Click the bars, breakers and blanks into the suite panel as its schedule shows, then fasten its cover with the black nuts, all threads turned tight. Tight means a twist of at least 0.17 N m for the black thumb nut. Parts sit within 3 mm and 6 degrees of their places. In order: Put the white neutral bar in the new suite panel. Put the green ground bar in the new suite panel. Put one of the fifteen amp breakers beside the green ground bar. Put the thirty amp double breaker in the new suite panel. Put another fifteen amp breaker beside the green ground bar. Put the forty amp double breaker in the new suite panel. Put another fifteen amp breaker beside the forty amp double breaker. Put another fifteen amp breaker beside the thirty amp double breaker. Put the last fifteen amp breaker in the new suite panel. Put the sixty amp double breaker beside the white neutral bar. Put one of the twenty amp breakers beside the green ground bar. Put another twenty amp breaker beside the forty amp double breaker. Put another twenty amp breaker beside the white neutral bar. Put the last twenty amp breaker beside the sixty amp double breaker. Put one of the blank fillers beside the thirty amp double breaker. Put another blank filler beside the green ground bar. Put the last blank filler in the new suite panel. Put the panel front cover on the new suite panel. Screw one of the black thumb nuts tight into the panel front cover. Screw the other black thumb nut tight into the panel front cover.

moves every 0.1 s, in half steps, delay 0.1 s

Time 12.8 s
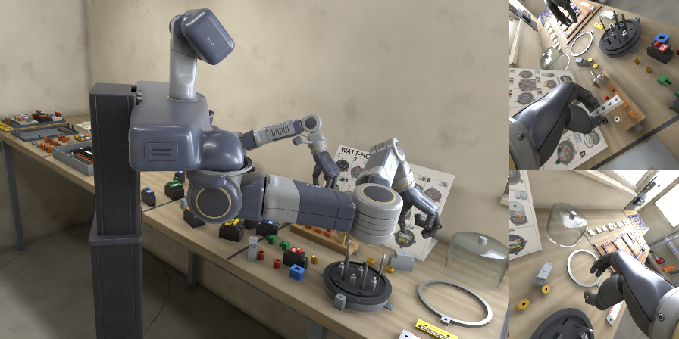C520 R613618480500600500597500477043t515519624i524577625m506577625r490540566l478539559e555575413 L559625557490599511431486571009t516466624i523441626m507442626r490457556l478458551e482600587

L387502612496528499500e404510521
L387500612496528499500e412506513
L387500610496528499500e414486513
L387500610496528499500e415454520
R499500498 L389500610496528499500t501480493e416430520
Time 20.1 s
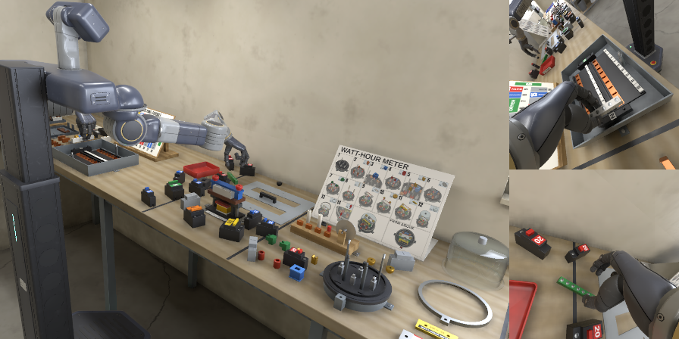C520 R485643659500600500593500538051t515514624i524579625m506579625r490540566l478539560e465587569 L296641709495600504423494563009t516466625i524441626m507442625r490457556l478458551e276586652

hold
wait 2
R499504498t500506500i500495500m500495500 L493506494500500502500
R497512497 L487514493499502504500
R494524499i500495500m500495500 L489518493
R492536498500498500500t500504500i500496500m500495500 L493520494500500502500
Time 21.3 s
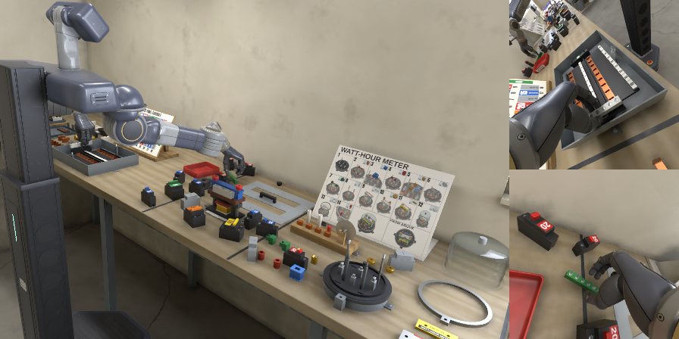C520 R483655660500600500592500538032t515523624i524569625m506568625r490540566l478539560e463594570 L293649708493600503423493564009t516466625i524441626m507442625r490457556l478458551e277589652

R499510498t500504500i500496500m500495500 L500506498
Ri500496500m500495500 L501504496
R501500496t500504500i500496500m500495500 L501502496
Rt499504500i500496500m500495500 L501500496
Rt499504500i500496500m500495500
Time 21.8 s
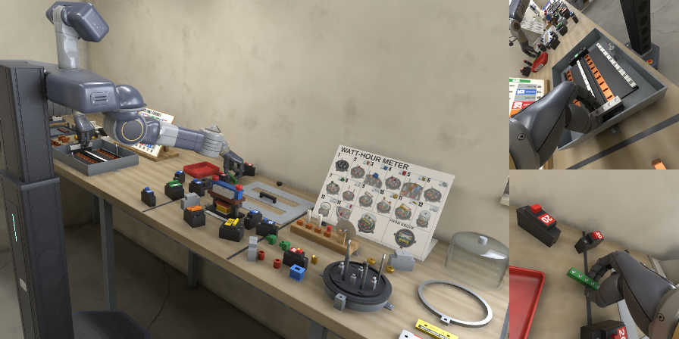C520 R483658660500600500592500538020t516527624i524563625m506561625r490540566l478539560e462594570 L293651708493600503423493564009t516466625i524442626m507442625r490457556l478458551e278590652

Rt500504500i500496500m500495500
Rt500504500i500496500m500497500
Rt500499500i500496500m500500499
Ri500495500
Rt500506499i500499500m500497499
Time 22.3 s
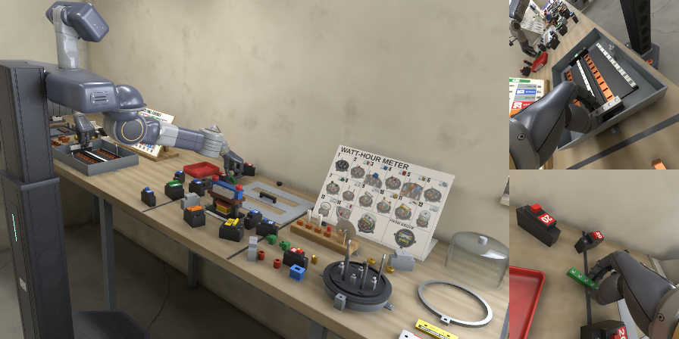C520 R483658660500600500592500538012t515530625i524558625m506557626r490540566l478539560e462594570 L293651708493600503423493564009t516466625i524442626m507442625r490457556l478458551e278590652

Rt501515496i499497498m500493498r500500498l501500498
R500498498t502523493i498494497m500490496r500500497 L501498496t502477491i499510496m499514493
R500492498t503529489i497488495m499486493l501500497 L501502496t503473489i498512496m498515492
R500482498i498487495r500500497 L501506496t503473488i498512495m498516491
R501474496m498484492r500500497l501500497 L501508496
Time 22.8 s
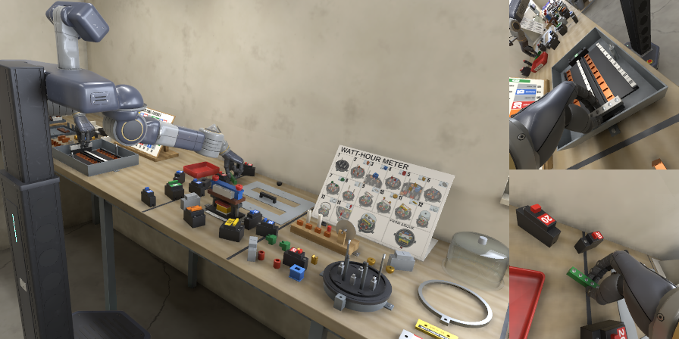C520 R483658660500600500592500538009t515533624i523557625m507556626r490540564l479539558e462594570 L293651708493600503423493564008t516466625i524442625m506442625r490457556l478458551e278591652

R499470498r500500497 L501512496m501514492
R499474498t503528488m500485492r500500497l500500498 L500516498
R500482498r500500497l500500498 L500518498
R500490500
Rr500501498l500501498
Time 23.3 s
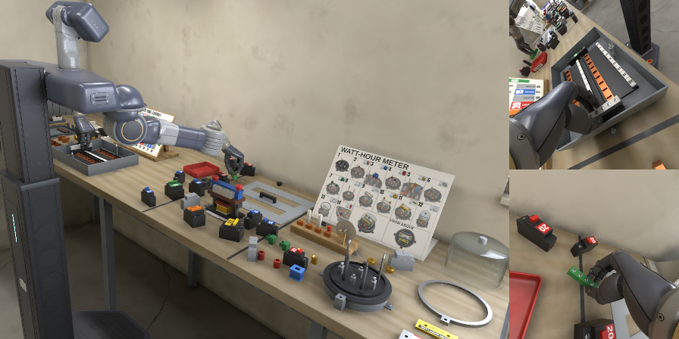C520 R484652659500600500592500538008t516533624i524557625m506555625r490540560l479539554e463592570 L293652708493600503424492564008t516466624i524443625m505444624r490457556l478458551e278591652

Li498509497
hold
Rt501528488r500501499l500501499
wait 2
R498498501r499501499l500501499
Li498510496m500512494
hold
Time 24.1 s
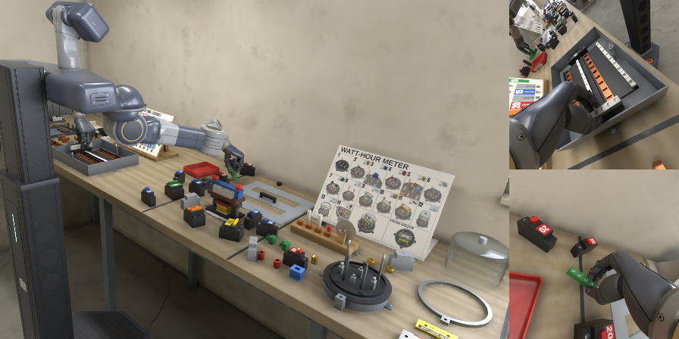C520 R483651660500600500592500538008t516533624i525557625m507555625r490542557l478542551e463592570 L293652708493600503424492564008t516466624i524443625m505444624r490457556l478458551e278591652

R500498500r500502499
hold
L500516498t504462481i497515494m499517492
L500520498t504460479i496516493m499518491
L499524498
L499526498t505460478i495518492m497517491
L500528498
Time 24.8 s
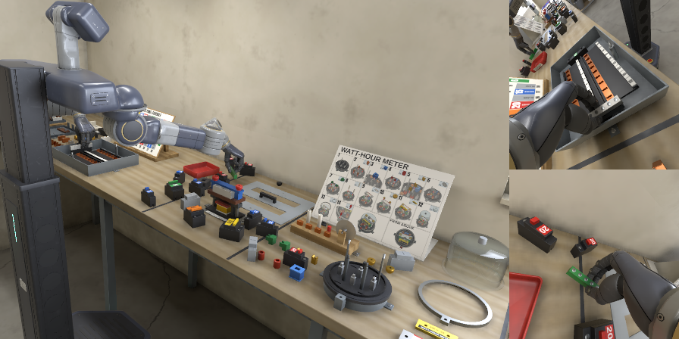C520 R484651660500600500592500538008t516533624i525557625m507555625r490543556l478542551e463592570 L293652708493600504423492564007t515466624i523443624m507444624r490457556l478458551e279591653

hold
L500522500
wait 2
L500514500t503478492i502510496m501509496
L500506500t499500500i500501500m500501500e499496498
L500502500t500501500i499499500m500499500
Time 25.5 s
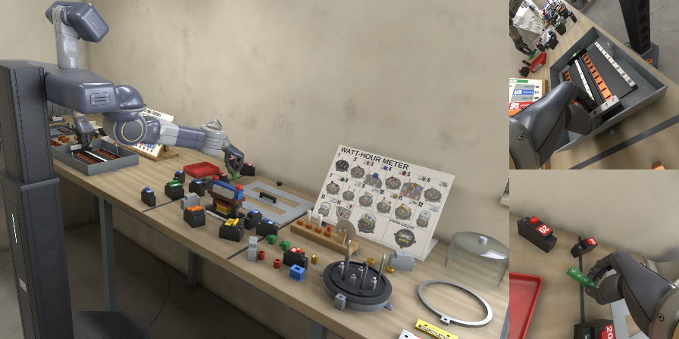C520 R484651660500600500592500538008t516533624i525557625m507555625r490543556l478542551e463592571 L293653708493600504424492564007t514467624i518444624m503445623r490457556l478458551e279592652

L500496500t500502499i498497500m500497500
L500492500
L498488500t499503500i500498500m500498500
L499478498500500498500t499504500i501500500
L497470497499500496500t498504500i501501500
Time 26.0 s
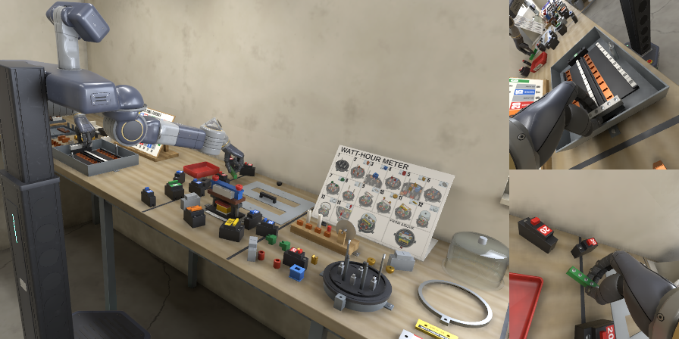C520 R483651660500600500592500538008t516533624i525557625m507555625r490543556l478542551e463592570 L294652708493600503424493564012t516468624i517441624m503441623r490457556l478458551e278590652

L497470495498500493500t499503500
Rm498484491 L498474493496500493500i501500500m500501500r500501502l500501501
L498482493496500493500t501499501i502498501m501499502
L499488496498500493500i504496501m502497502r500502506l501502505
L499494496t501498500r500501504l501501504
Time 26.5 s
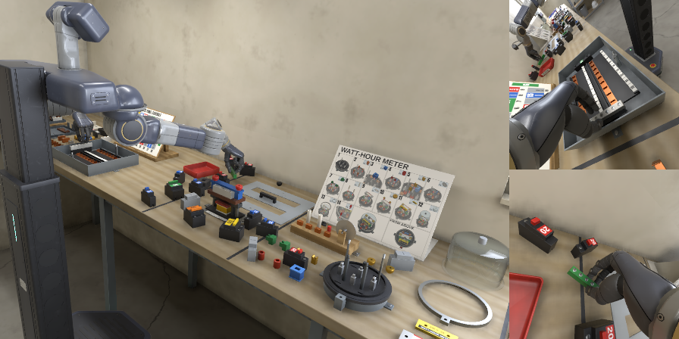C520 R483651660500600500592500538008t516532624i524557625m501554625r490543556l478542551e463592570 L293645708499600500423499564016t514472624i519441624m503441624r490458557l478459551e278588653

Rt500528489 Li503497501m502497501r500503504l501501506
Lt500499500i502499500r500502503
Lm501499500r500501503l500501504
Li501500500r500500502l500500502
Lr500500502l500500501
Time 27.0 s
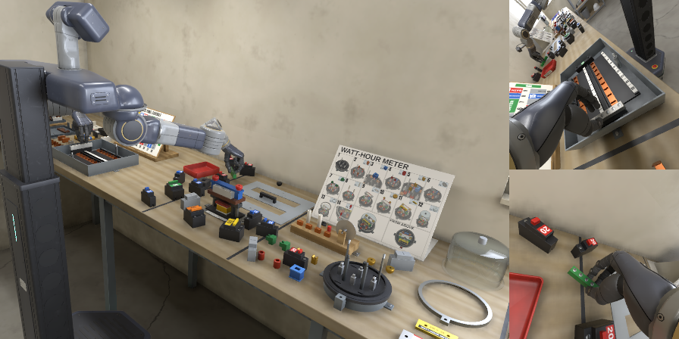C520 R483651660500600500592500538008t516532625i524556625m501553625r490543556l478542551e463592570 L293644708500600500423500564018t515470624i523437625m506437625r490461564l479461559e278588653

Lt504498500i501495501m500499500r500500501
Lt527487497i502474501m500487504r500501504l500500501
Rt499528488m504485491 Lt546469485i503446492m500454503r498492534l499500516
Lt545452469i502434477m499427489r494450555l492478540
Lt521445458i501451475m498434479r491405534l482435536
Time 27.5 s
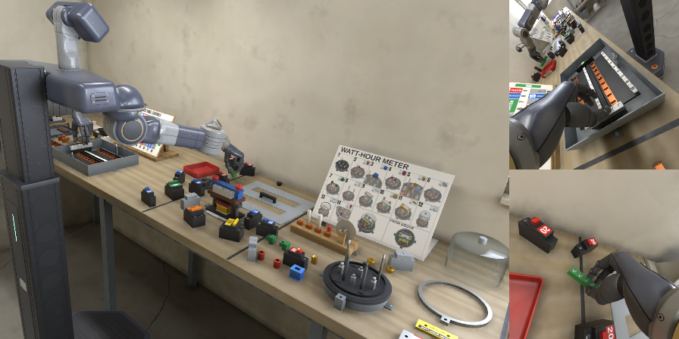C520 R483651660500600500592500538008t515532624i524556625m504554625r490543556l478542551e463592570 L293645708500600500423500564034t552451618i526397624m506406631r490460587l478462570e278588653

Ri497488495m500486492 Lt497455463i500475482r491404497l481420508
Lt490474478i500491492m499486489r499442477l486445490
Lt493492494i498501501m500497497l497484492
Rm504484491 Lt498507506i494520516m499522513r502502501l499499499
Lt493521513i490552527m499568514r503549521l502517509
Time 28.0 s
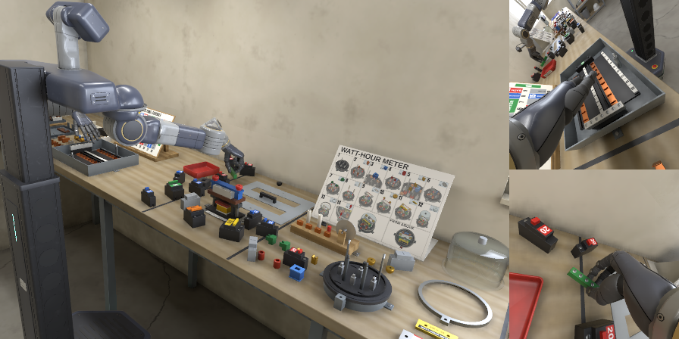C520 R483651660500600500592500538008t514532624i524556625m501554625r490543556l478542551e463592570 L293645707500600500423500564026t560399576i526362603m505354609r482356600l459385593e278588653

Lt483535512i493578520m501595482r506591502l511556506
Rt499528489m500486492 Lt470543501i497566508m502574454r507590463l518573477
Lt472536493i500537498m503534457r505552451l515554459
Rm497487493 Lt480523492i501518496m501507480l510519463
Rt503528489i498491497 Lt491510498i500507498m500502493
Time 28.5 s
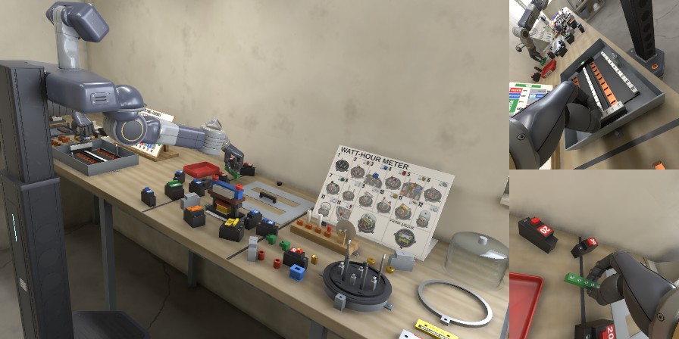C520 R483651660500600500592500538008t511532624i523553624m510556626r490543556l478542551e463592570 L293645708500600500423500564000t528449584i517445626m506456580r490460575l477461569e278588653

Rt505528489i498492497m495484492 Lt496504498i500505499m500500495r500500494l501500495
Rt507528489m497482490 Lt498502499i500502499r500500495l500500498
Li500501500
L500504498
Ri498491496m495484492 L500512498t500501500
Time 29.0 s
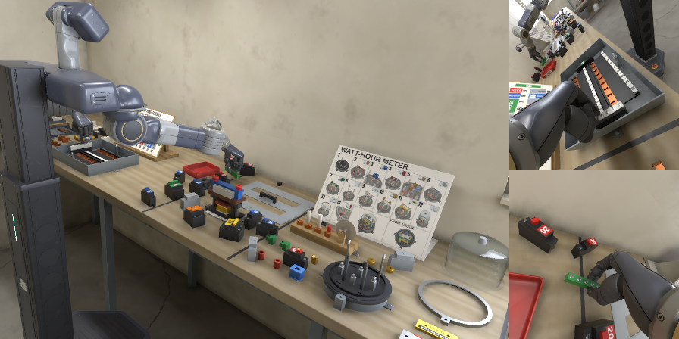C520 R483651660500600500592500538008t512532624i523554625m510556626r490543556l478542551e463592570 L293645708500600500423500564000t521455581i517452625m506456574r490460567l478461560e278588653

L501516496
L501518496
Rt506528489m497482490 L499520496
L499526498
L496530499
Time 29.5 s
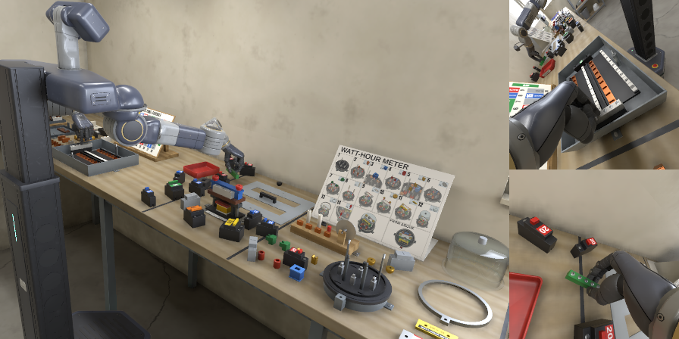C520 R484651659500600500592500538008t514532624i524555625m507556626r490543556l478542551e463592570 L293648707501600500424501564000t521456581i517452625m506456574r490460567l478461560e279589653

L494534500
L491538502
L491542504
L491544504
R495498505 Li499496501
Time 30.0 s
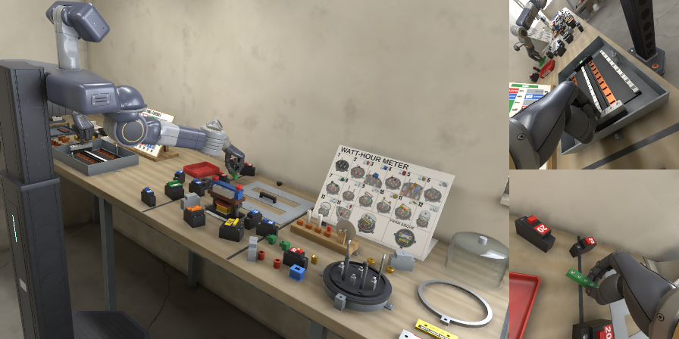C520 R484651659500600500592500538008t515532624i524556625m507555625r490543556l478542551e463592570 L294648707501600500424501565000t521456581i518455623m506456574r490460567l478461560e280590654

hold
Li499496501
Li499495502
hold
Li499494502
L489548503i499494502
L489550503
L489554503i499493502
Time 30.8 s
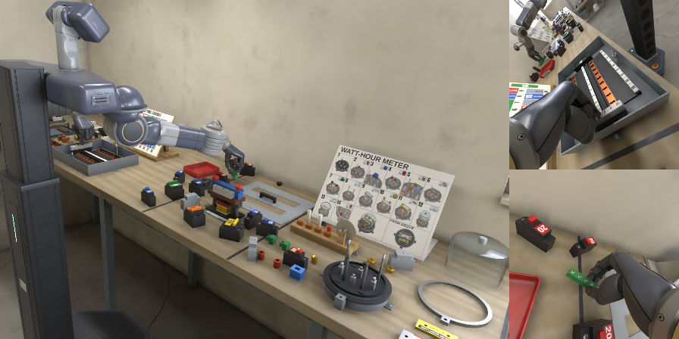C520 R484651659500600500592500538008t515532624i524556625m507555625r490543556l478542551e463592571 L294648707501600500424501565000t521457581i518456623m506456574r490460567l478461560e281590654

hold
L486556505i499492503
hold
hold
Li498490503
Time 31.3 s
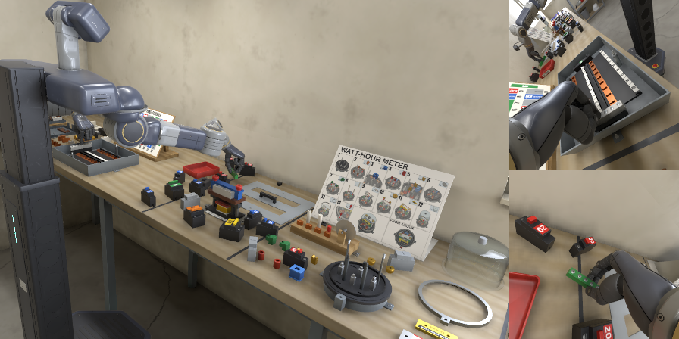C520 R484651659500600500592500538008t515532624i524556625m507555625r490543556l478542551e463592571 L294648707501600500424501565000t521457581i518456623m506456574r490460567l478461560e281590655

hold
Li498489503
L487538503
L489508503e485496492
L489478503i498489503
L494452500i498488503
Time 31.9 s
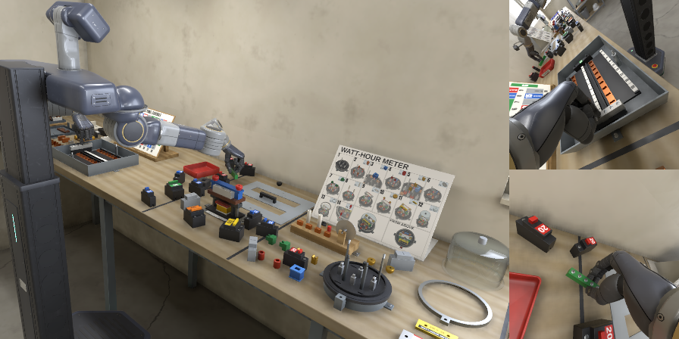C520 R484652660500600500592500538008t515532624i524556625m507555625r490543556l478542551e463592571 L293648707500600500423500564000t521457581i517453624m506456574r490460567l478461560e280589654

L500438494i499495501
L502438490i500502499
L502458492i501505499
Li500502499
L500498500
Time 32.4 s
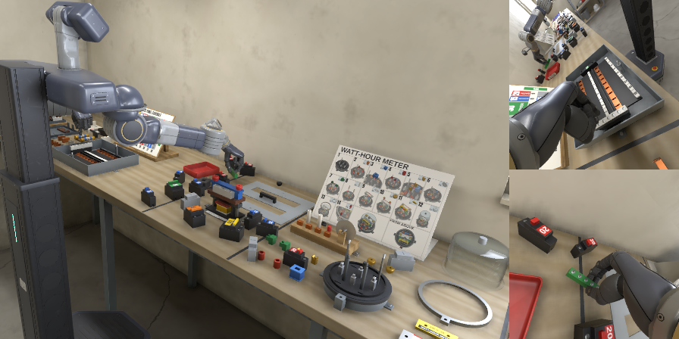C520 R484651660500600500592500538008t515532624i524556625m507555625r490543556l478542551e463592570 L293635707500600500423500564000t521456581i517452624m506456574r490460567l478461560e276584653

L500500498
hold
hold
hold
hold
